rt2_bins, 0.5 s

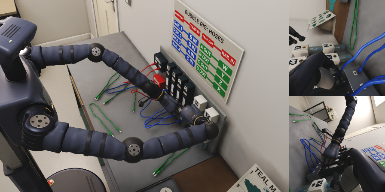R 687 -244 237, 40 45 -80, -32 88 34, 12, tips 17 28 106, 17 66 108, 7 44 74, -10 41 66, -21 39 59. L 725 -113 127, 73 0 -69, 0 100 0, 0, tips 17 -37 123, 17 -56 125, 7 -45 63, -10 -43 56, -22 -42 51. Base. Camera 170 -858 1157, 30 64 -71, 90 -43 0

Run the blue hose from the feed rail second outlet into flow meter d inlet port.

0 128 128 128 128 128 128 223 128 128 128 128 128 128 128 128 128 128 128 128 128 128 128 124 126 128 128 128 128 254 127 146 138 125 110 140 128 128 128 128 128 128 128 128 128 128 128 128
